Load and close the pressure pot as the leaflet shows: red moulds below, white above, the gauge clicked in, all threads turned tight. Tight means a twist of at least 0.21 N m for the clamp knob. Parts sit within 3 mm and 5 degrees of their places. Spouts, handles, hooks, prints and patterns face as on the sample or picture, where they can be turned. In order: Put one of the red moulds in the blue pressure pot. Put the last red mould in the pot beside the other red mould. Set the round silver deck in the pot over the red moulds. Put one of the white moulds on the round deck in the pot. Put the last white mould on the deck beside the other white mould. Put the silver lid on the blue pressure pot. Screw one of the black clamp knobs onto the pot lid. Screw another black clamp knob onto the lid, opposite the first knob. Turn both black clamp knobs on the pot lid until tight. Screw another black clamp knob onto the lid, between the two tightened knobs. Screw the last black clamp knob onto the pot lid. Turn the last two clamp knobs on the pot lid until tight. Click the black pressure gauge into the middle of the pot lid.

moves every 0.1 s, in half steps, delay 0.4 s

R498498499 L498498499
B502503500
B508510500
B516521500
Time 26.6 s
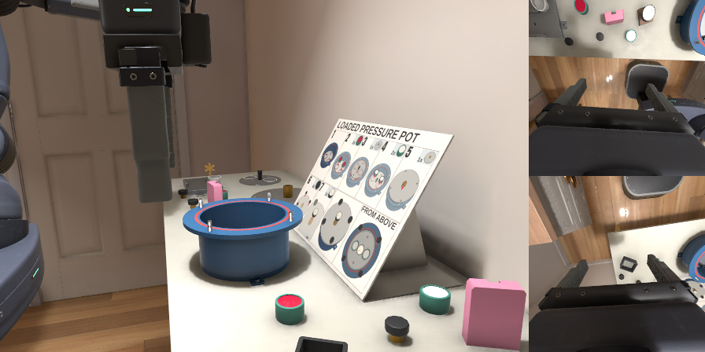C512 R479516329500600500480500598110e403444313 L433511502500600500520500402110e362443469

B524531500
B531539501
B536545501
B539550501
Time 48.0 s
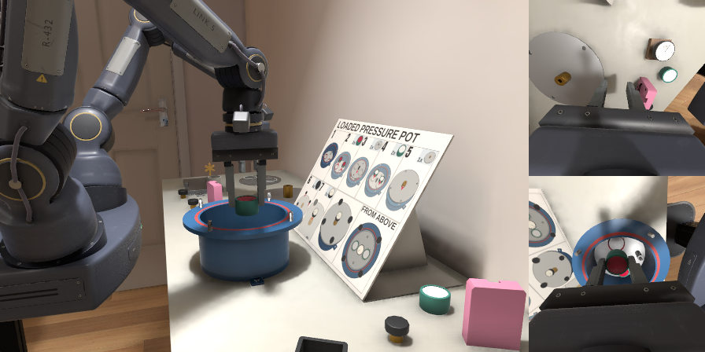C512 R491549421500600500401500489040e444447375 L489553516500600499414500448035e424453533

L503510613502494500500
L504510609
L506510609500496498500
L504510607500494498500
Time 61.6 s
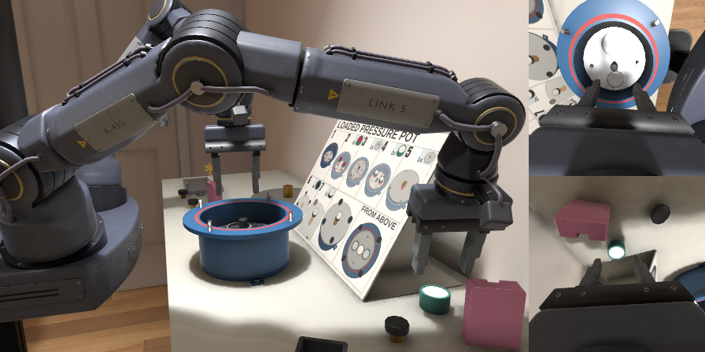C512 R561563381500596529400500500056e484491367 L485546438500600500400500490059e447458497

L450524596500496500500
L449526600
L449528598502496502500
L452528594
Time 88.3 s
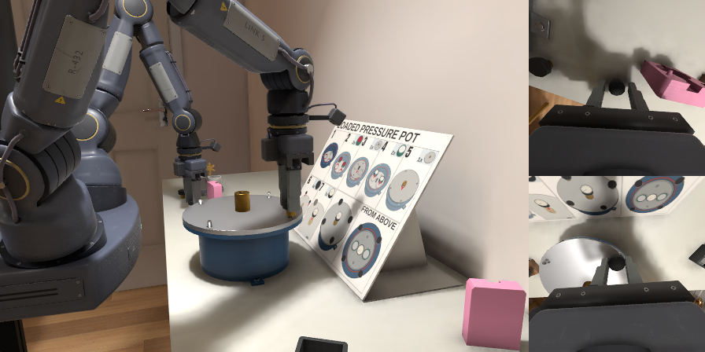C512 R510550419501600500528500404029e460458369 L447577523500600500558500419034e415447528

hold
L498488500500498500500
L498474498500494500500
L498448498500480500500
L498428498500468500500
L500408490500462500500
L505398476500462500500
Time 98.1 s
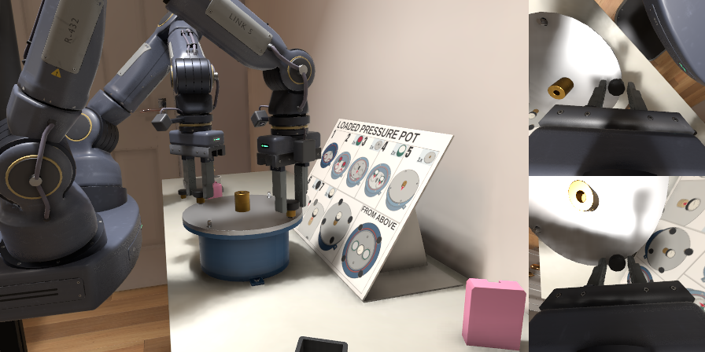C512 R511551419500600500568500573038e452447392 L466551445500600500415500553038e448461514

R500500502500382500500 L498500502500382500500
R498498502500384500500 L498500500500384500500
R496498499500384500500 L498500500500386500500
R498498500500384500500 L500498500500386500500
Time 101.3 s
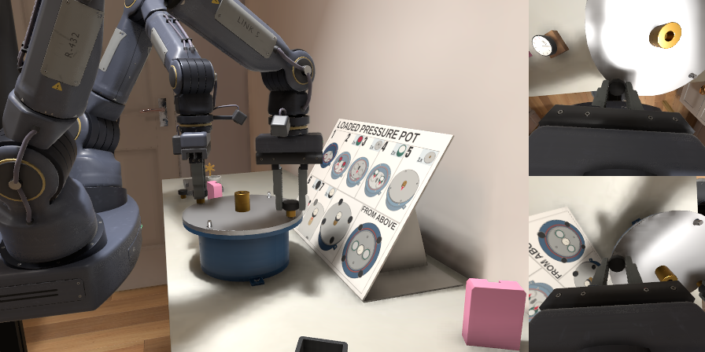C512 R511551419501600500403500523029e455452379 L466551445500600500496500400029e433449501

R498498500502616500500 L498500500500616500500
R500498500502618500500 L498500500500618500500
R500498500502618500500 L498500500500618500500
R500498500500618500500 L498500500500618500500
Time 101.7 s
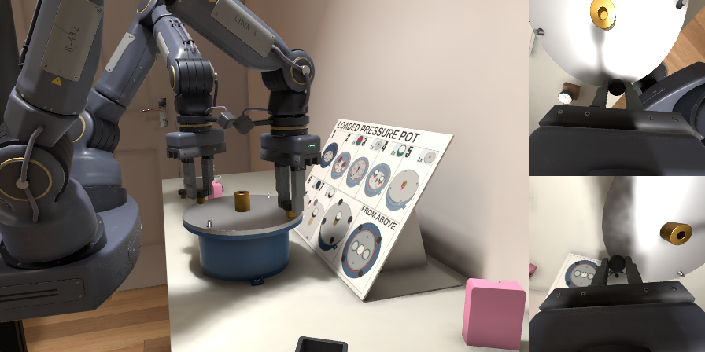C512 R510551419500600500452500588029e454450384 L466551445500600500423500436029e438452506

R500498498500618500500 L498500500500618500500e530532525
R498498498500618498500 L498500500500618500500
R498498498500616498500 L498500500500616500500
R498498498500614500500 L498500500500614500500
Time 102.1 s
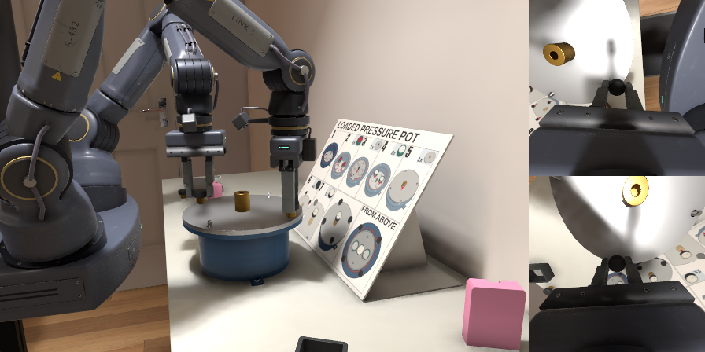C512 R510551419500600500533500595029e453448389 L466551444500600500401500514029e444457511

R498498498500616500500e496498522 L498500500500616500500e528538520
R498498498500618500500 L498500500500618500500
R498498498498616500500 L498500500500614500500
R498498498498616500500 L498500500500616500500e525540515
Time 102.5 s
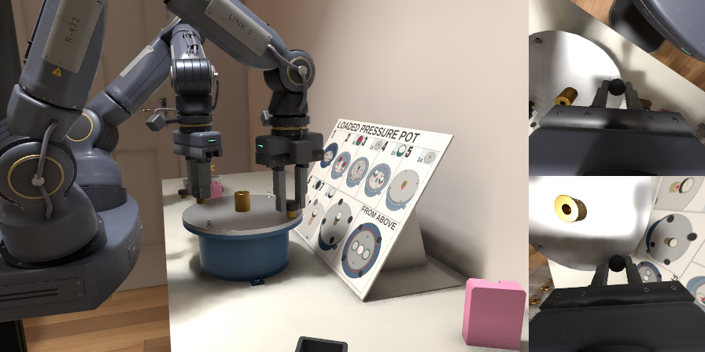C512 R510551419500600500592500539029e451447394 L466551445500600500444500583029e449464515

R498498498500608500500 L498500500500608500500
R498498498500568500500 L498500500500568500500
R498498498498528500500 L498500500500528500500
hold
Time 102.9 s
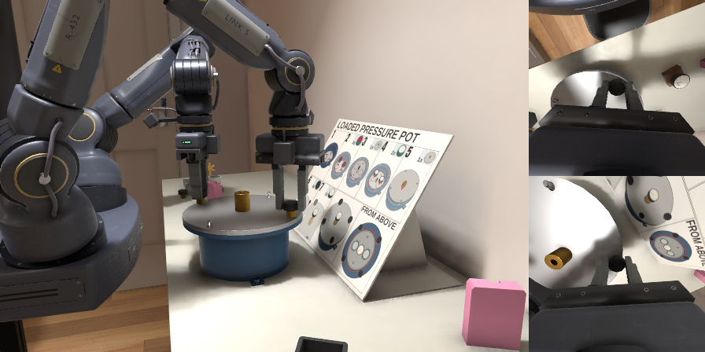C512 R511551419500600500590500457029e450446399 L466551445500600500525500597029e455471519

hold
hold
hold
R498498498498494500510 L498500500500496500510
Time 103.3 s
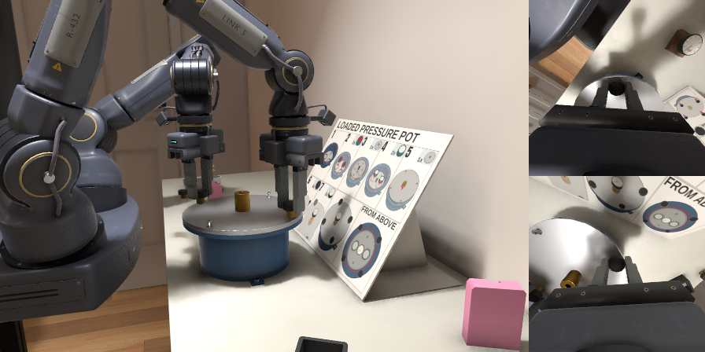C512 R511551419500600501565500424029e449446404 L466551445500600500562500579029e458476520

R498498498498486500509 L498500500500486500509
R498498498498450500500 L498500500500452500500
R498498500500414500500 L498500500500416500500e485476493
R496500499500392500500 L498498502500394500500
R498500502500386500500 L498498502500386500500
R498498502500384500500 L498498500500384500500e477466485
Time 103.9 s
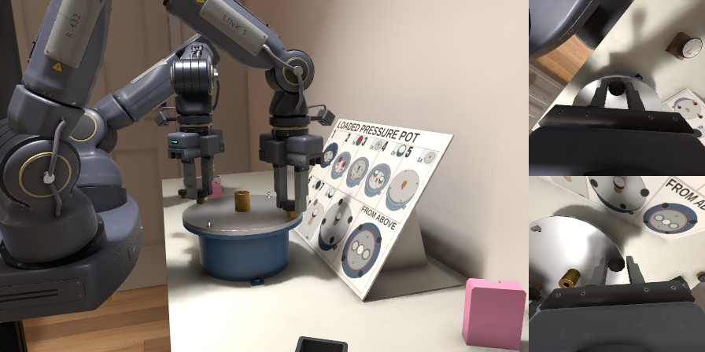C512 R511551419500600500570500429039e449446404 L466551444500600500555500583039e458476520

R498498500500386500500 L498498500500386500500
R498498500500382498500 L498498500500382500500
R498498502500384498500 L498498500500384500500
R498498502500384500500 L498500502500384500500e477472481
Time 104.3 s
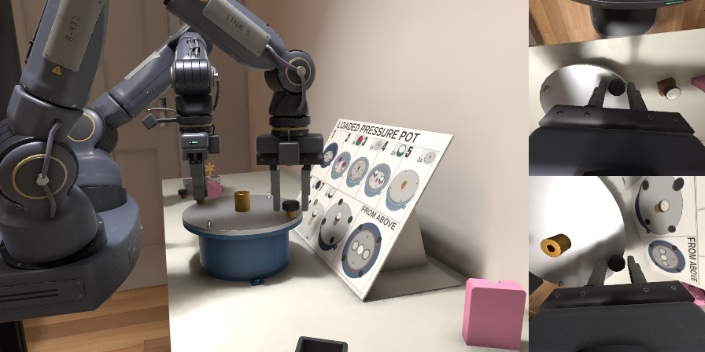C512 R511551419500600500600500497038e450447398 L466551445500600500483500599038e453469518

R498500500500382500500 L500498502500384500500
R498500500500384500500 L498498502500384500500
R498498500500386500500 L498498500500386500500
R498498502498384500500 L498500500500384500500
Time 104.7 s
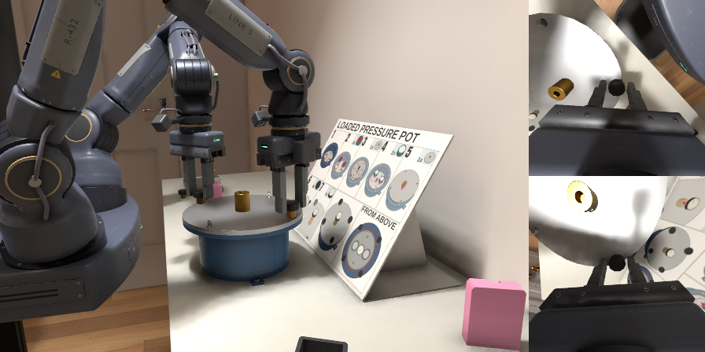C512 R511551419500600500568499573038e451448392 L466551444500600500415500553038e448462514

R498498502500386500500 L498500500500386500500e480480479
R498500502500384500500 L498498502500384500500
R498498500500384500500 L498498502500384500500
R498498500500386500500 L498498500500386500500
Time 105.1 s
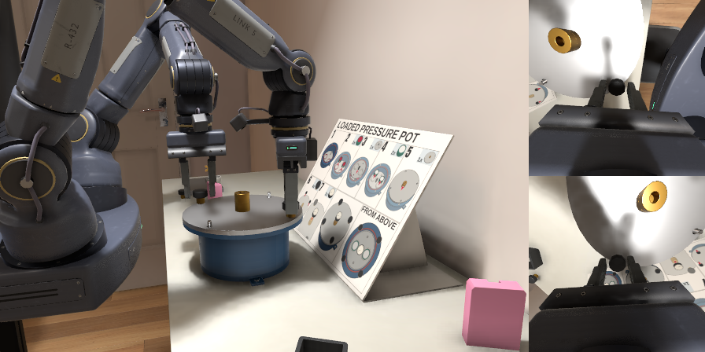C512 R511551418500600500491500600038e453449387 L466551445500600500404500473038e442456510

R498498500500384500500 L498498500500384500500
R498500500500384498500 L498498502500384500500
R498500502500386498500 L498498502500386500500e480488479
R498498502500384500500 L498500502500384500500
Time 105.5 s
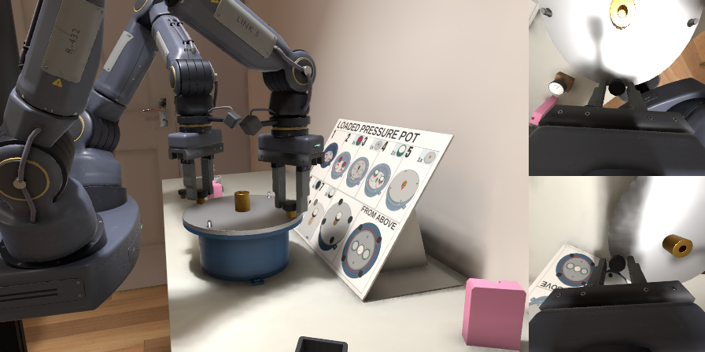C512 R510551419500600500420500561038e455451382 L466551445500600500456500410038e437451505

R498498502500384500500 L498500500500384500500
R498498500500384500500 L498498500500384498500
R498498500500384500500 L498498500500384498500
R500498500500382498500 L498498502500382500500
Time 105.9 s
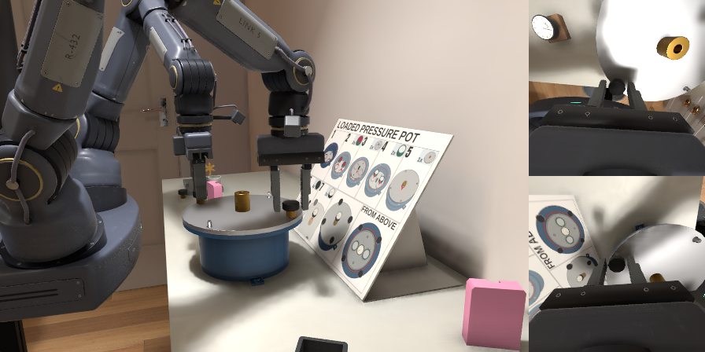C512 R511551419500600500402500482038e456453378 L466551444500600500536500407038e432448499

R498500502500384498500 L498500502498386500500
R498500502500384500500 L500500502498384500500e482492478
R498498502500392500482 L498498502500390500482
R500498502500436498500 L498498502500434500500
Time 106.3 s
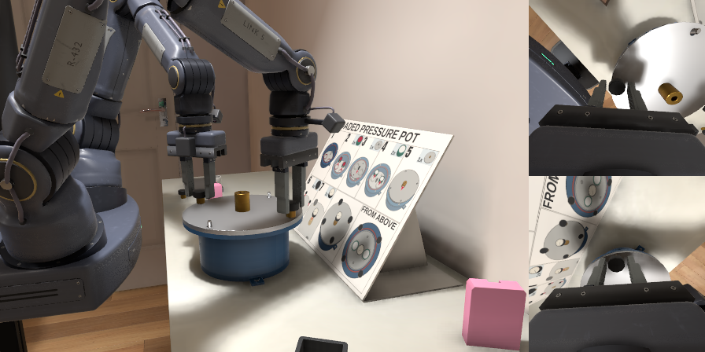C512 R511551418500600500448500415038e458455374 L466551444500600500594500465038e427445493

R498498502500484498500 L498498500500484500500
R498498502500542500500 L498500502500544500500
R498498502500584500500 L498500502500586500500
R498498500498608500500 L498500502500610500500
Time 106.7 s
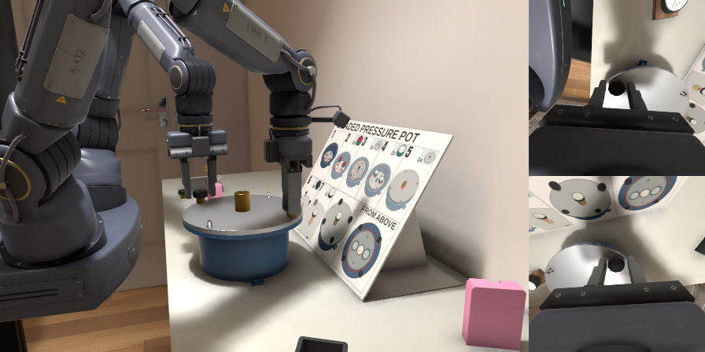C512 R511551419500600500522500403038e460458370 L466551444500600500591500542038e423444488

R498498500498616500500 L498500502500616498500
R498498500500616500500 L498500502500614498500
R498498500500616500500e497492516 L498500502500616500500e528514532
R498498500500616502500 L498500502500616500500
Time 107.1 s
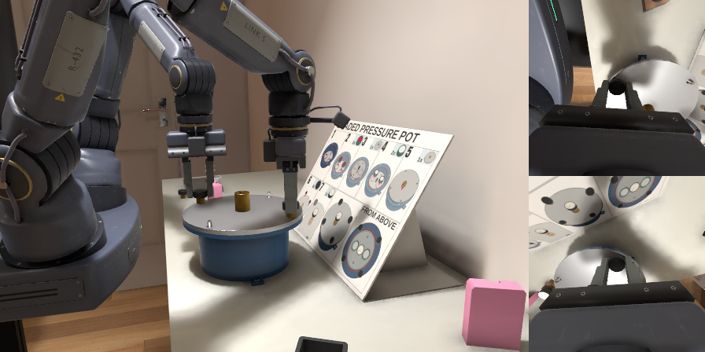C512 R511551419500600501486501401029e459457371 L466551444500600500600500505029e424444490

R498498500500616502500 L498500502500616500500
R498498500500616502500 L500500502500614500500
R498498500500618502500 L500500502500618500500
R498498500500618502500 L500500500500618500500
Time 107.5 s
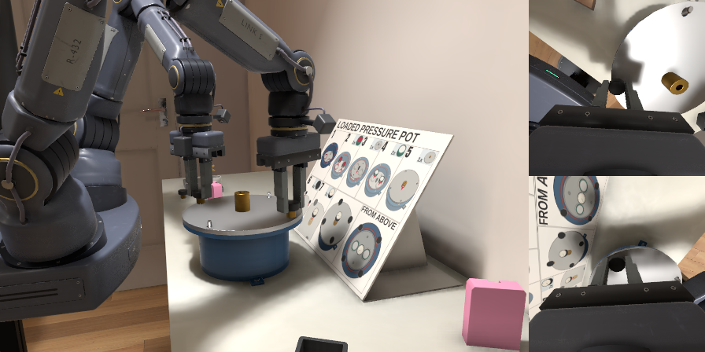C512 R511551419501600500417501444029e457454375 L466551444500600500571500429029e429446495

R498498500500616502500 L500500500500616500500
R498498500500616502500 L500500500500616500500e529522528
R498498500500616502500 L498500500500614500500
R498498500500618502500 L498500500500618500500
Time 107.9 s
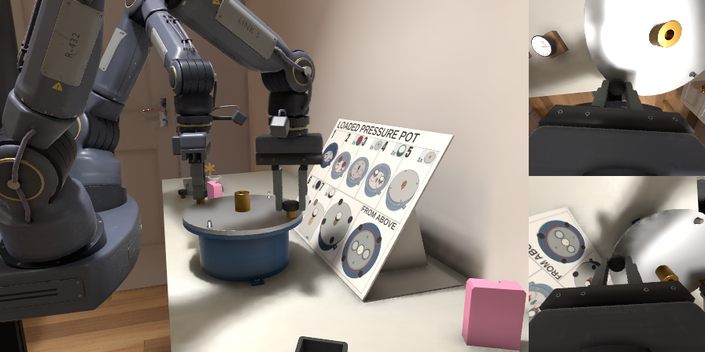C512 R511551419501600500403501523029e456452379 L466551445500600500495500400029e434449501

R498498500502616500500 L498500500500616500500
R498498500502616500500 L498500500500616500500
R498498500502618500500 L498500500500618500500e530530525
R498498500502616500500 L498500500500616500500
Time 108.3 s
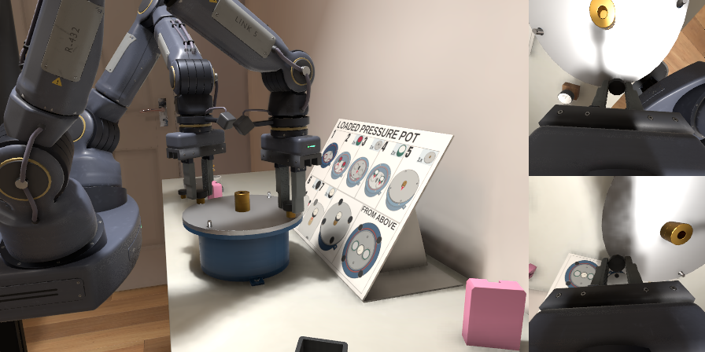C512 R511551419500600500453500588029e454450383 L466551445500600500423500436029e439453506

R498498500502616500500 L498500500500616500500
R498498500500618500500 L498500500500618500500
R498498500500618498500 L498500500500616500500e530536523
R498498500500618498500 L496500499500618500500
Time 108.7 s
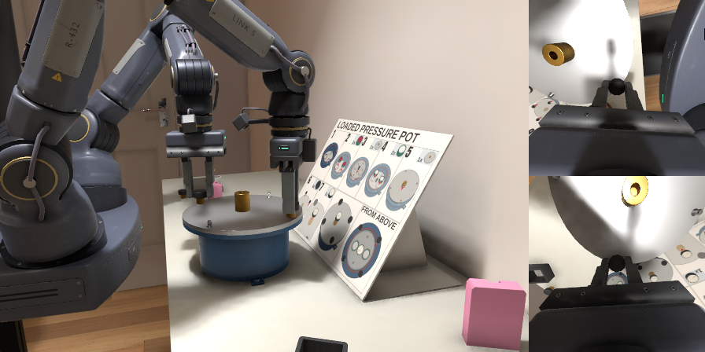C512 R511551419500600500533500594029e453449388 L466551445500600500401500514029e444458511

R498498500500614498500 L496500499500616500500
R498498500500614500500 L496500499500614500500
R498498500500614500500 L496500499500614500500
R498498500500616500500 L496500499500616500500e527542516
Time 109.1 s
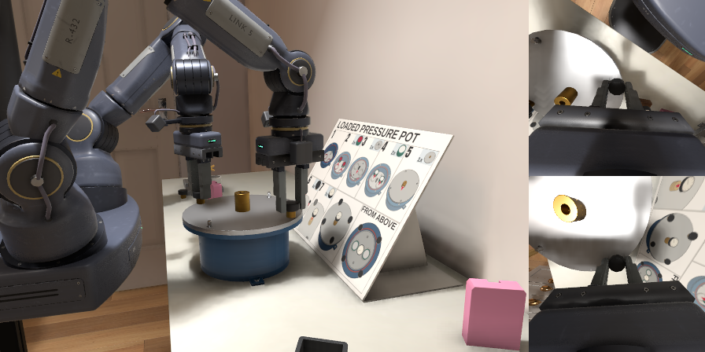C512 R511551419500600500593500538029e451447394 L467551445500600500445500583029e450464515

R498498500500610500500 L496500501500610500500
R498498498498568500500 L496500501500570500500
R498498498498526500500
hold
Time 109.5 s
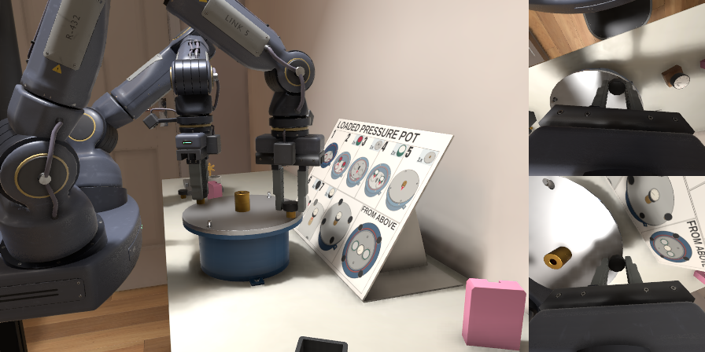C512 R511551419500600501590500457029e450446400 L467551444501600500524500597029e455471519

hold
R498498498498496500510 L496500501502496500510
R498498500498486500509 L496500501502486500509
R498498500498450500500 L496500501500450500500
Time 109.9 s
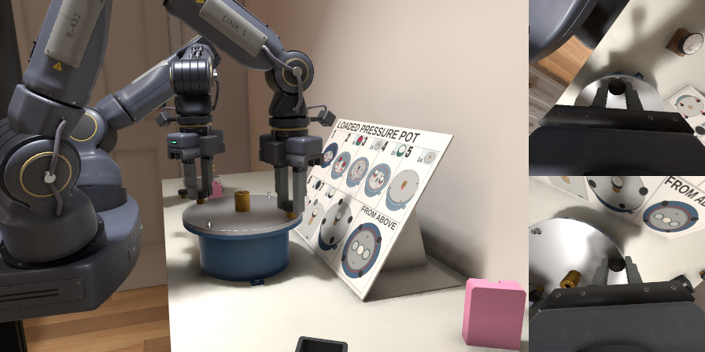C512 R511551419500600501565500424029e449446404 L467551444501600500562500579029e458476521

R498498500500414500500 L496500501500414500500e485476493
R498498500500390500500 L496500501500390502500
R498500500500384500500 L498500500500384502500
R498500500498386498500 L500498500500384500500
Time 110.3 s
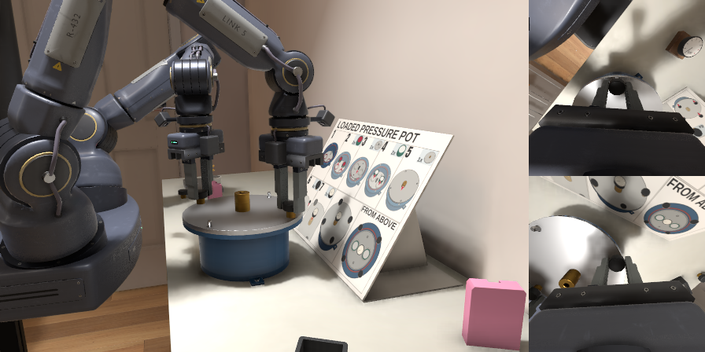C512 R511551419500600500570500429029e449446404 L467551444501600500556500583029e458476520

R498498500500384498500 L500498500500384500500
R498498502500384500500 L498498502500384500500e477468483
R500498500500382500500 L498498502500382500500
R500498502500382500500 L498500502500382500500
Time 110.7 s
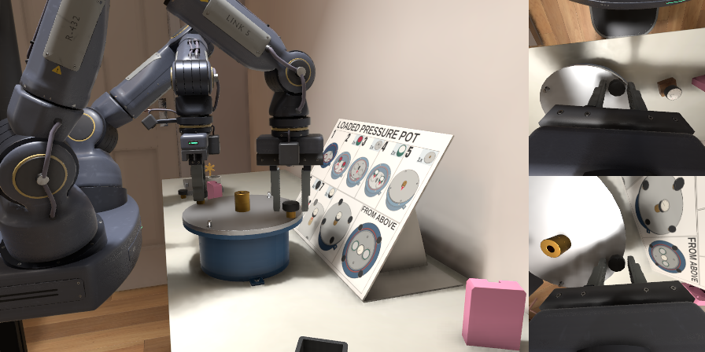C512 R511551419500600500600500498038e450447398 L466551444500600500483500599038e454470518

R498498500500382500500 L498498500500384500500
R498498500500384500500 L498498500500384500500
R498498500500384500500 L498498500500384500500e478478479
R498500502500384500500 L498498500500384500500
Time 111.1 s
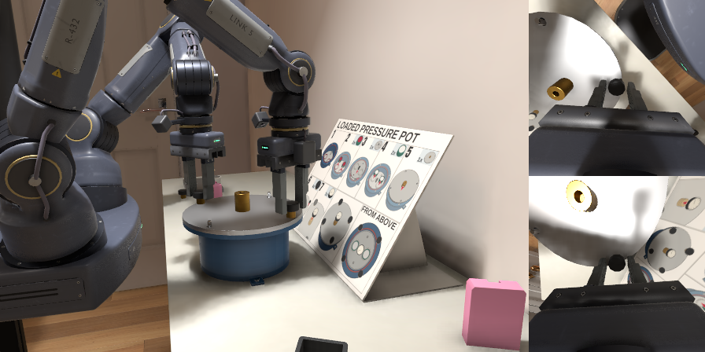C512 R511551419500600500568500573038e452447392 L466551445500600500415500553038e448462515

R498500502500386500500 L498500502500386500500
R498498502500384500500 L498498500500382500500
R498498500500382498500 L498500502500382500500
R498498500500382498500 L498498500500384500500
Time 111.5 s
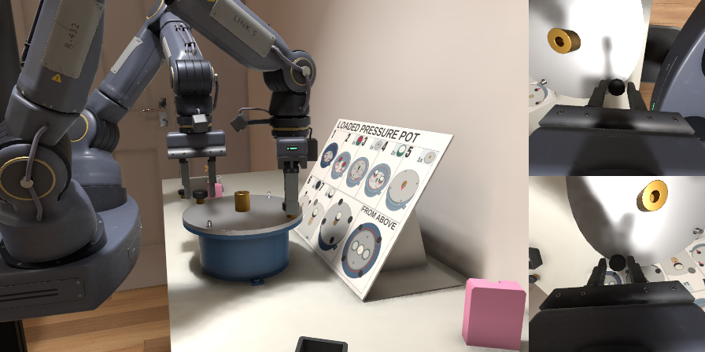C512 R511551418500600500492500600038e453449387 L466551444500600500404500473038e443456510

R496500501500384500500 L498498502500386500500e480486479
R498500502498386500500 L498498502500384500500
R500498502498386500500 L500500502500384500500
R498498500500382500500 L498498500500382500500
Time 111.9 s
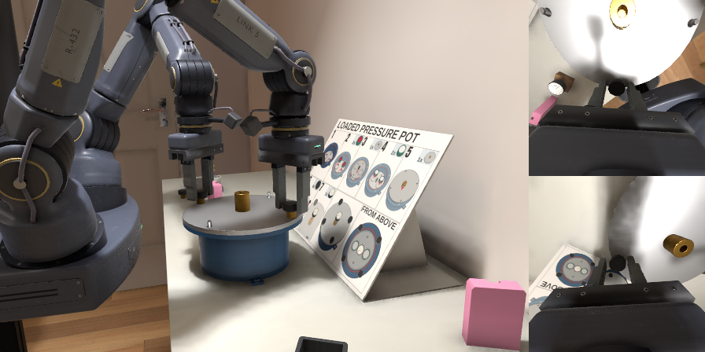C512 R511551418500600501420500560038e455451382 L466551445500600500456500410038e437451504

R498498500500386500500 L498498500500386498500
R498498500500384500500 L498498500500384498500
R498498502500382500500e512516474 L498500502500384500500
R498500502500382500500 L498500502498382500500
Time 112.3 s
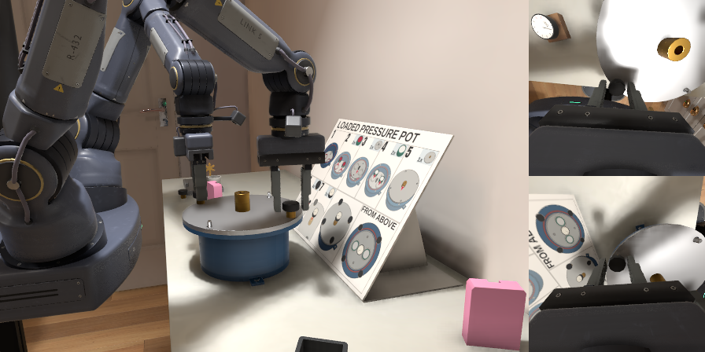C512 R511551419500600500402500482038e457453378 L466551445500600500537500407038e432448499

R498500502500384498500 L498498502498384500500e482492478
R498498502500384500500 L498498502500384500500
R498498500500394500481 L498498502500394500482
R498498500500434500500 L498500500500434500500
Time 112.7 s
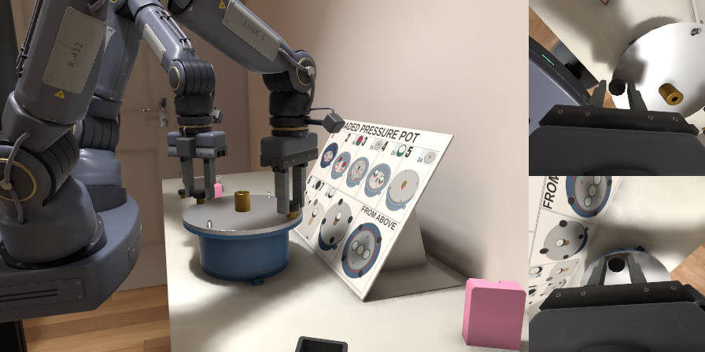C512 R511551418500600500448500415038e458455374 L466551444500600500594500465038e427446493

R498498502500486500500 L498500502500486500500
R497498504500542500500 L500500502500544498500
R498500502500584500500 L500498502500586498500
R500500500500608500500 L498498500500608500500
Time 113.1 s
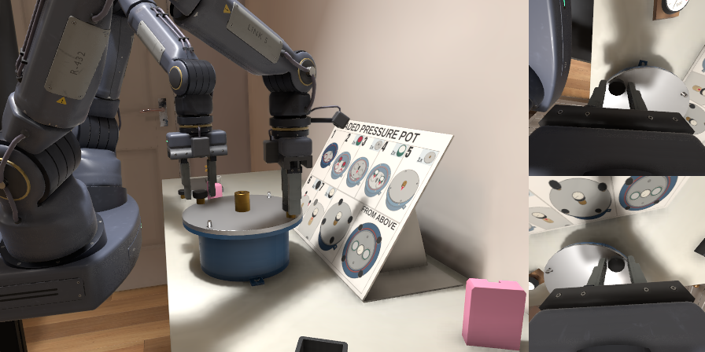C512 R511551418500600500523500403038e460458369 L466551444500600500591500541038e423444488

R500500500500618500500 L498498502500616500500e526510534
R500500500500618500500 L498498502500614500500
R500498498500618500500 L498498502500616500500
R498498498498616500500 L498498500500616500500
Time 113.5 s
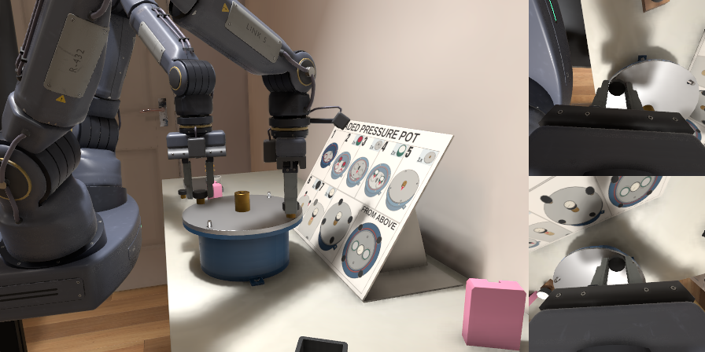C512 R510551419500600500487500401029e460458370 L466551444500600500600500505029e424444489

R498500498498618500500 L498498500500618500500
R498500498498618500500 L498498500500618500500
R498500498500618500500 L498498500500616500500e526518530
R498500498500618500500 L498498500500616500500
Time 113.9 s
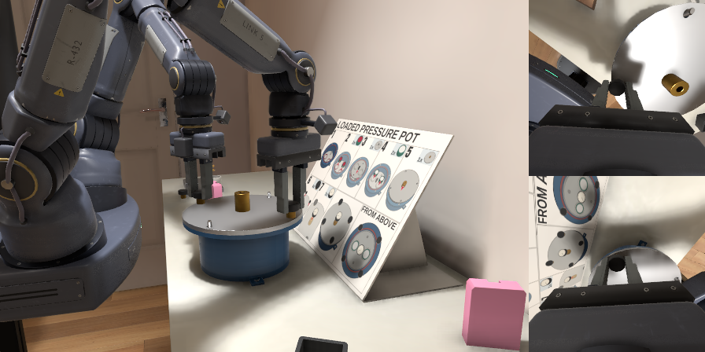C512 R510551419500600501418500443029e458455375 L466551445500600500572500430029e429446495

R498500498500616500500 L498498500500616500500
R498500498500618502500 L498498500500618500500
R498500498500610502500 L498498500500608500500
R498498498500570502500 L498498500500568500500
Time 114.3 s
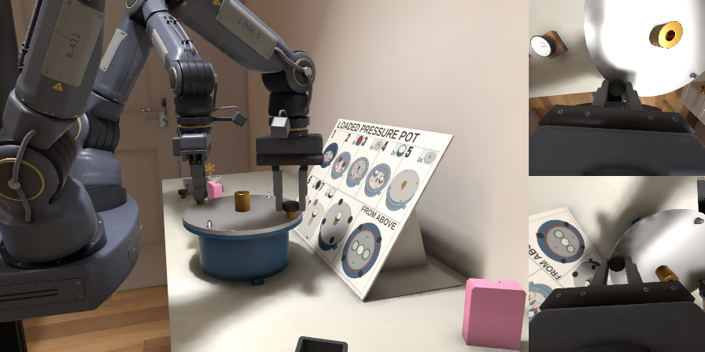C512 R511551419500600501403500523029e456452379 L466551445500600500496500400029e434449501

L498498500500528500500
hold
hold
hold
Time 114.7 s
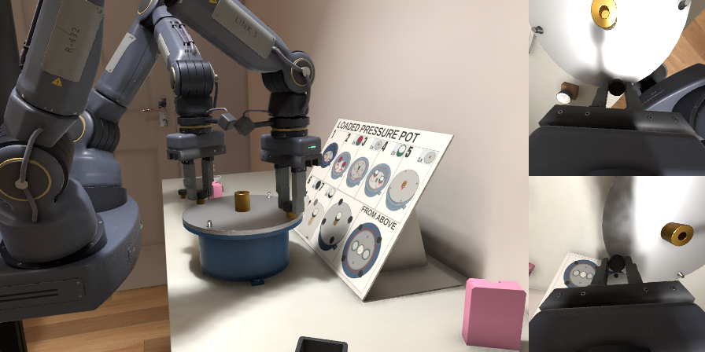C512 R511551419501600500448500585029e454450383 L466551445500600500427500432029e439453506

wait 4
R498500500500546500500 L498498500500546500500
R498500500500592500500 L498498500500592500500e526522522
R498500500500614500500 L498498500500614500500
R498500500500616500500 L498498498500618500500
R498500500500618500500 L498498498500618500500
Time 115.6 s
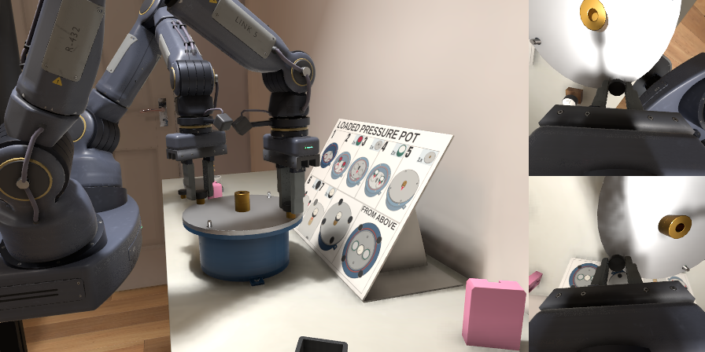C512 R511551419500600500452500588029e454450384 L466551445500600500423500436029e439453507

R498500500500616500500 L498498498500616500500
R498498500500618500500 L498498498500618500500e530534525
R498498500500618500500 L498498498500618500500
R498498500500616500500e496496520 L498498498500616500500
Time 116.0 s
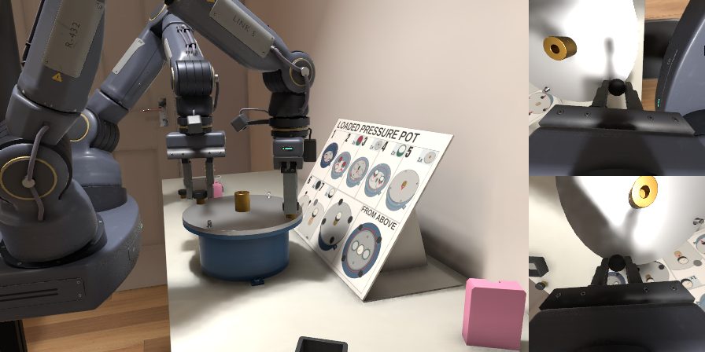C512 R511551419500600500523500597029e453449389 L466552445500600500400500504029e445458511

R498498500500618500500 L498498500500618500500
R498498500500616500500 L498496500500616500500
R498498500500614500500 L498496500500616500500e527542518
R498498500500616500500 L498496500500616500500
